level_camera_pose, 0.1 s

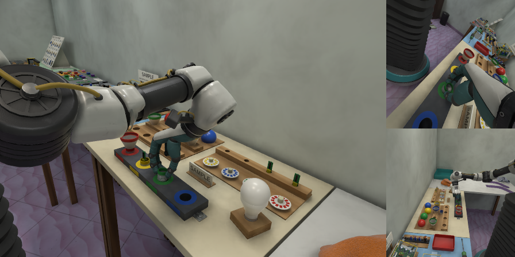R -61 327 498, -12 99 -10, -77 -2 64, 19, tips 15 29 124, 24 63 125, 6 63 125, -10 42 56, -22 42 51. Base. Camera 372, 2 39 92, 100 -4 0
R485582374488599490423498564019t500500500i500500500m500500500r500500500l500500500 B500500500

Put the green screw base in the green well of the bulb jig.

R485582375488599490423498564005t500507498i499496499m500496499l501499500
